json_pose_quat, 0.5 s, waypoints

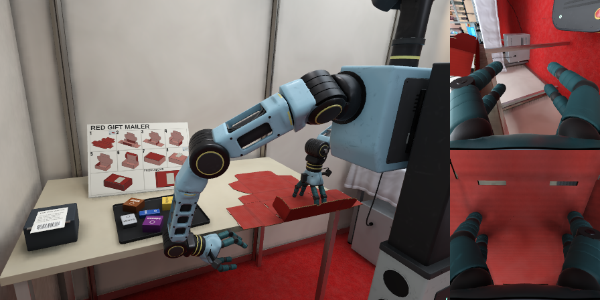R 336 -47 794, 0 0 -100, -100 1 0, 112, tips 19 -66 131, 19 66 131, -19 66 131, -19 -67 131. L 254 319 713, 0 -91 -42, 0 42 -91, 60, tips 18 38 131, 19 -38 132, -19 -38 131, -19 38 131. Base. Camera -376 666 1273, 87 -40 -28, -41 -91 4
{"right": {"position": [0.336, -0.047, 0.794], "rotation": [0.002, -0.705, 0.709, 0.001], "gripper": 0.112, "thumb": [0.019, -0.066, 0.131], "index": [0.019, 0.066, 0.131], "middle": [-0.019, 0.066, 0.131], "ring": [-0.019, -0.067, 0.131]}, "left": {"position": [0.254, 0.319, 0.713], "rotation": [0.001, -0.001, -0.843, 0.538], "gripper": 0.060, "thumb": [0.018, 0.038, 0.131], "index": [0.019, -0.038, 0.132], "middle": [-0.019, -0.038, 0.131], "ring": [-0.019, 0.038, 0.131]}, "base": [0.000, 0.000, 0.000]}

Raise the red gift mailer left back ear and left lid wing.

{"right": {"position": [0.335, -0.048, 0.785], "rotation": [0.000, -0.705, 0.709, 0.001], "thumb": [0.019, -0.063, 0.133], "middle": [-0.019, 0.067, 0.131], "ring": [-0.019, -0.062, 0.133]}, "left": {"position": [0.255, 0.290, 0.761], "rotation": [0.003, 0.000, -0.858, 0.513], "index": [0.019, -0.039, 0.131]}}
